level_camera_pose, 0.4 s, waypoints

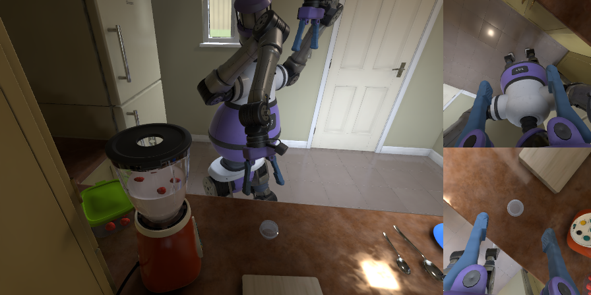R 125 429 511, 15 92 -37, -92 0 -39, 100. L 305 94 889, 0 100 0, -79 0 -62, 100. Camera 585, 0 51 86, 100 0 0
R531607378515592463408500461100 L576523472500600500421500438100

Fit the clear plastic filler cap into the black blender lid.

R535622373516591461407500462100
